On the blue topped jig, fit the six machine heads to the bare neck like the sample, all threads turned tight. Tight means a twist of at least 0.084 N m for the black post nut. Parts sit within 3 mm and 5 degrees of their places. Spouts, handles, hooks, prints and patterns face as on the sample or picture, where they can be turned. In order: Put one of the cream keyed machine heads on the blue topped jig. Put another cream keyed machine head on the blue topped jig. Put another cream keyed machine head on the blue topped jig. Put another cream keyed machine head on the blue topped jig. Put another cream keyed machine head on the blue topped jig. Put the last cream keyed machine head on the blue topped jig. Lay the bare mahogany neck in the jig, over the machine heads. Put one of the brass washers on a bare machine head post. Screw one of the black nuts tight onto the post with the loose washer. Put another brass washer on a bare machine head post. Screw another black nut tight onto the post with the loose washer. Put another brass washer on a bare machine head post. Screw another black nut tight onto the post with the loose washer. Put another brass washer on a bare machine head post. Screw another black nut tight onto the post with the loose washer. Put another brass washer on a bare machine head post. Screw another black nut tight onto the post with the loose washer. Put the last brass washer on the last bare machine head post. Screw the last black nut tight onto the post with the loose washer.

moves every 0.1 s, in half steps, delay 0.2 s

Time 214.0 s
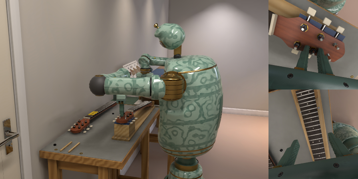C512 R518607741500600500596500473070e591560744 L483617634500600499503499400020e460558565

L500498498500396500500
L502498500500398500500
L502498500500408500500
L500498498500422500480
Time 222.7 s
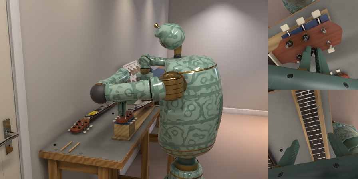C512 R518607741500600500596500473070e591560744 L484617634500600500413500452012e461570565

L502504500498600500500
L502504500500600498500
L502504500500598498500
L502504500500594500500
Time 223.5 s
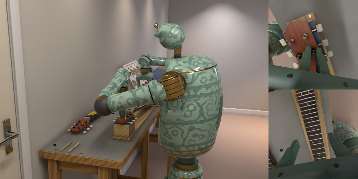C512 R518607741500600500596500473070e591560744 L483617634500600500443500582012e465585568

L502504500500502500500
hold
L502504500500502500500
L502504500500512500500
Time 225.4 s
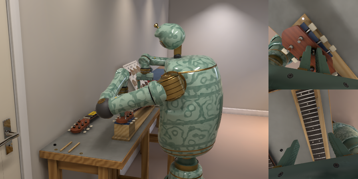C512 R518607741500600500596500473070e591560744 L483617634500600500467500594015e466587568

hold
L502498498
L502492498
L502480498
L500458498
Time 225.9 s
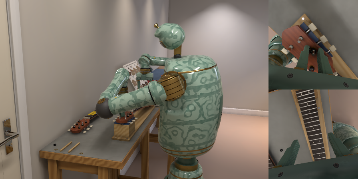C512 R518607741500600500596500473070e591560744 L483617634500600500467500594020e466587568

L492448490500492500500
L472468460500470500500
L450498432500448500505
L436522414500436500500
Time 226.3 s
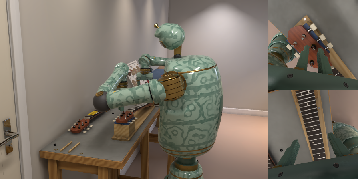C512 R518607742500600500596500473070e591560744 L482608632500600500461500592020e464579568

L432534406500430500500e506522394
L430538406500428500500
L430540406500428500500
L430540404498428500500
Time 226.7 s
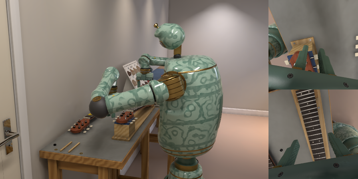C512 R518607741500600500596500473070e591560744 L468613614500600500422500562025e462580547

L430540404498428500500
L430538406500430502500
L432538406500430502500
L436538410498432502500e532514448
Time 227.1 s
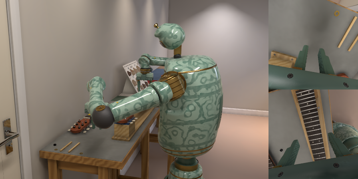C512 R518607741500600500596500473070e591560744 L452622593501600500401501511025e468584526

L442540420498440502500
L460548446500460502500
L480552472500480500500
L494540490500492500500
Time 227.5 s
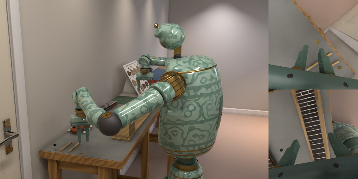C512 R518607741500600500596500473070e591560744 L438632575500600500407500464025e475586514

L500522500
L502510502
hold
hold
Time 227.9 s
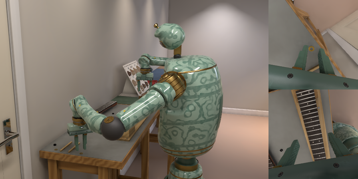C512 R518607741500600500596500473070e591560744 L437639573501600500409501458025e478591513

L500498500
hold
L500498500
hold
L500498502
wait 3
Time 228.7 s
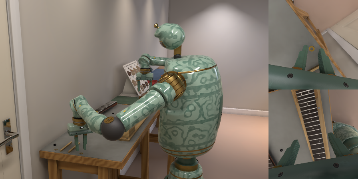C512 R518607741500600500596500473070e591560744 L437639573500600500409500459025e478591513

L500506504
L500512508
L500520510
L500526508
L500522504
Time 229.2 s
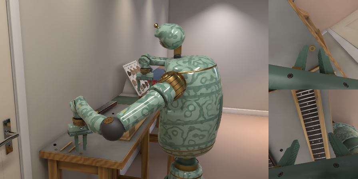C512 R518607741500600500596500473070e591560744 L436640574500600500409500459025e478592514

L500514502
hold
hold
hold
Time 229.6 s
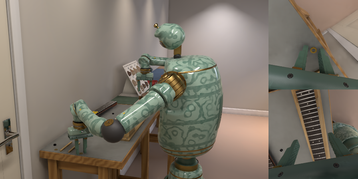C512 R518607741500600500596500473070e591560744 L436645575500600500409500459025e478594516

L502502500498500500475
hold
L500502498500500500500
hold
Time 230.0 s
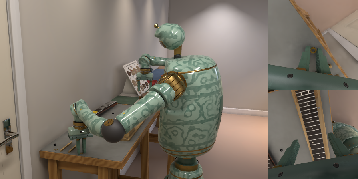C512 R518607741500600500596500473070e591560744 L436645575500600500409500459015e478594516

hold
hold
L500490500
L504478502500498500500
L520464518500482502500
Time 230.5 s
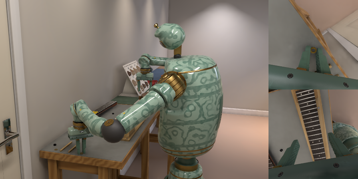C512 R518607741500600500596500473070e591560744 L436645575500600500409500459014e478594516

L542454538500464500500
L562448556500446500500
L576446570500434500500
L582446576502428498500
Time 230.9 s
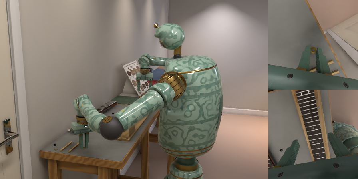C512 R518607741500600500596500473070e591560744 L441638579499600500415500447014e476590516

L584446578502426498500
L586444578500426498500
L586444578500426498500
L586446580502426498500
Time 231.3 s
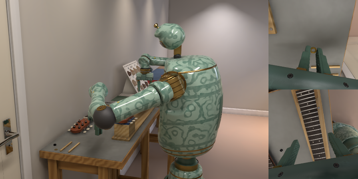C512 R518607741500600500596500473070e591560744 L458626595499600500454500411014e468581523

L584446578502426498500
L578448572500430498500
L570454564500440498500
L552466546502456498500e500454564
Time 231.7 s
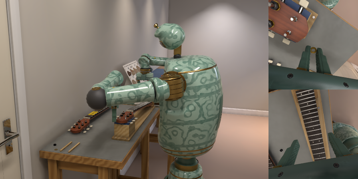C512 R518607741500600500596500473070e591560744 L477615611500600499509499400014e460566541

L534478530502472500500e500474536
L516488514502486500500
L506496504
L502500500500500498500
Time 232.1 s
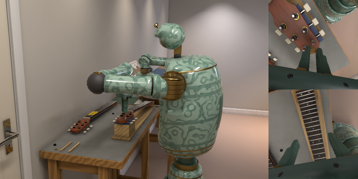C512 R518607742500600500596500473070e591560744 L488607621500600499542499409015e459554555

L500500500
hold
hold
L502504500
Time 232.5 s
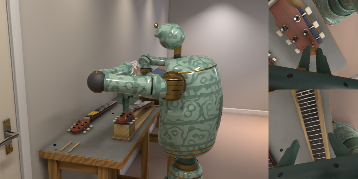C512 R518607741500600500596500473070e591560744 L489607622500600499544499410015e459554556

L502512500
L500520498
L500526498
L500528498
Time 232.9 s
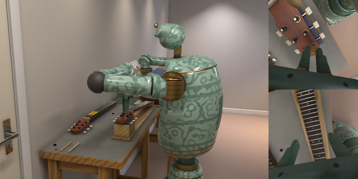C512 R518607741500600500596500473070e591560744 L489608622500600499544499410015e459555556

L502526500
L502524500
L500520500
L500512498
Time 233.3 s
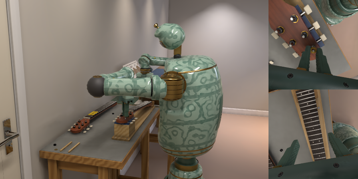C512 R518607741500600500596500473070e591560744 L489614622500600499544499410014e459559556

L500506498
L500504500
hold
hold
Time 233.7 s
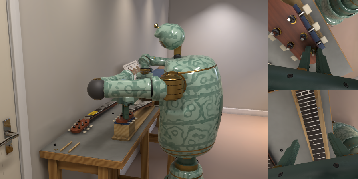C512 R518607741500600500596500473070e591560744 L489617622500600499544499410014e459562555

L500500500500500500510
L500500500500500500506
L500498500
L502490498
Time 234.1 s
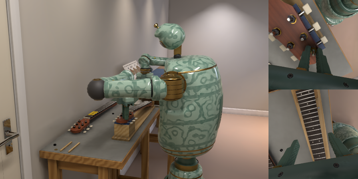C512 R518607741500600500596500473070e591560744 L489618622501600499544499410024e459562556

L502478498
L500460500
L492448498500494500500
L464460488500476500500e502470478
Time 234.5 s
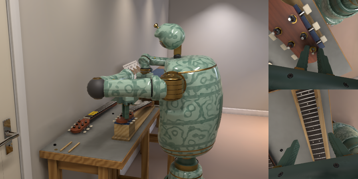C512 R518607741500600500596500473070e591560744 L489615622500600499544499410020e459560555

L430482478500454500503e502488458
L406510470500438500500
L394528468500432500500
L390536468500428502500
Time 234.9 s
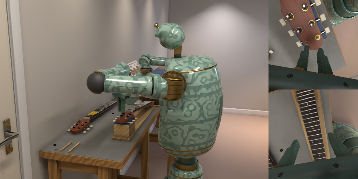C512 R518607742500600500596500473070e591560744 L481607620500600499560499420022e459554550

L388536466500426502500
L390536464500428502500
L390538464500428502500
L388538466500426502500
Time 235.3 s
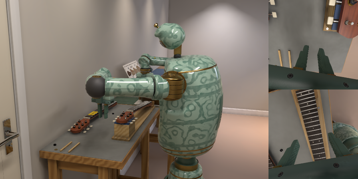C512 R518607741500600500596500473070e591560744 L457614613501600500593499462023e460557540

L388538466500426502500
L390536466500428502500
L390536468500428502500
L392538468500428502500
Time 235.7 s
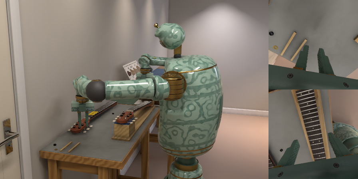C512 R518607741500600500596500473070e591560744 L432623606501600500598499518023e460560539

L396538470500432502500
L414538476500444502500
L438538482500458504500
L468534492500478504500
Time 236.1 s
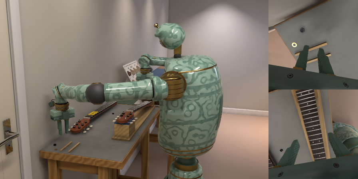C512 R518607741500600500596500473070e591560744 L408631599501600500575499566023e460565550

L492524500500494502500
L500512502
hold
hold
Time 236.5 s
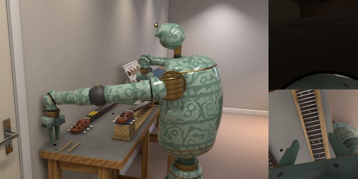C512 R518607741500600500596500473070e591560744 L399638596501600500560499580023e461570560

hold
hold
hold
L500504506502498504500
L498512510504494508500
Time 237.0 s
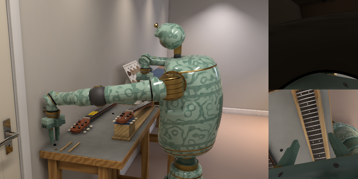C512 R518607741500600500596500473070e591560744 L399638597500600500561500579023e461571560

L496520510506494508500
L498524508506496506500
L500520506
L500514502
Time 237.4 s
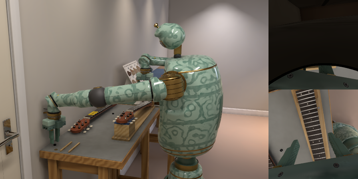C512 R518607741500600500596500473070e591560744 L399641598496600503558500581023e461572558

hold
hold
L500498500500500502477
hold
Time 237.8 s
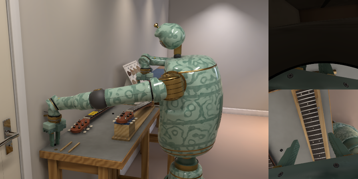C512 R518607741500600500596500473070e591560744 L398645599495600504558500582023e461574558

L502498500500500500500
hold
hold
L500500498
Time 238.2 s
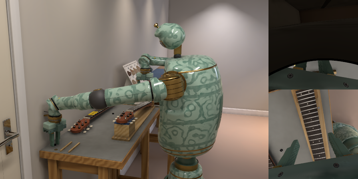C512 R518607741500600500596500473070e591560744 L399645599494600504558500582023e461574558

hold
hold
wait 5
L502492500
L504480500500498500500
